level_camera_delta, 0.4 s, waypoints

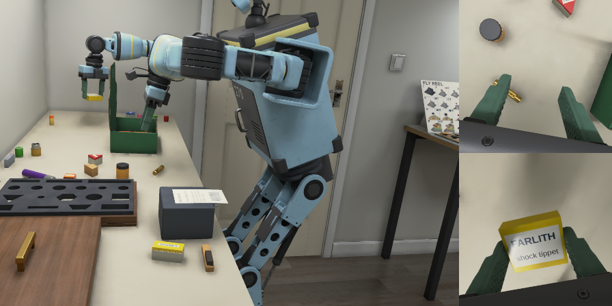R -541 308 1719, -4 100 -3, 70 5 71, 61. L -232 295 1231, -25 96 -7, -25 0 97, 56. Base. Camera 434, 2 28 96, 100 -9 0

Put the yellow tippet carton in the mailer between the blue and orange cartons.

R506492499500439503498 L500501500 B500500500
